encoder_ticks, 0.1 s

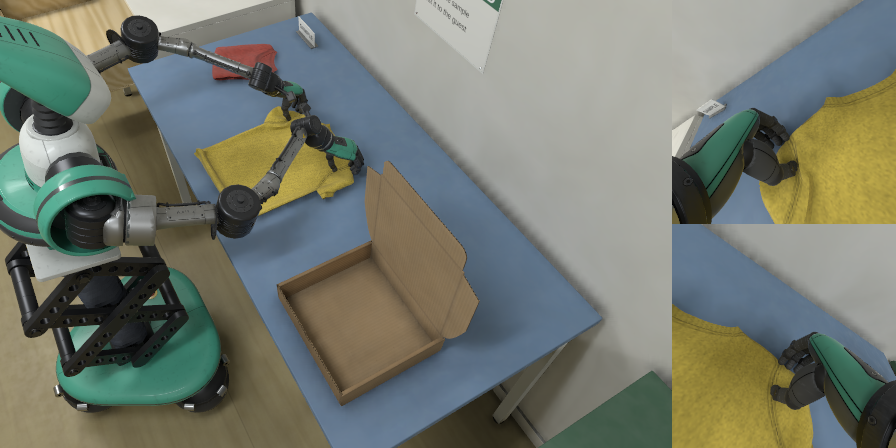R joints 83 18 -76 59 38 -67 61, 719 -115 22, 2 0 -100, 96 -26 2, 34, tips 15 22 124, 21 71 125, 4 71 126, -12 72 122, -27 73 110. L joints 102 25 -111 67 61 -56 76, 702 157 21, 1 0 -100, -95 -30 -1, 34, tips 15 -22 124, 21 -71 125, 4 -71 126, -13 -72 122, -28 -74 109. Torso joints 200. Base. Camera 133 -1047 1194, 31 52 -80, 86 -50 1
2987,2254,1187,2714,2486,1285,2745,34,15,22,124,21,71,125,4,71,126,-12,72,122,-27,73,110,3209,2334,784,2815,2742,1407,2910,34,15,-22,124,21,-71,125,4,-71,126,-13,-72,122,-28,-74,109,200,0,0,2048

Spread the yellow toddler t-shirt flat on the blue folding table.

2983,2251,1186,2710,2483,1291,2746,34,15,22,124,21,71,125,4,71,126,-12,72,122,-27,73,110,3203,2332,784,2810,2738,1410,2912,34,15,-22,124,21,-71,125,4,-71,125,-13,-72,122,-28,-74,109,200,0,0,2048
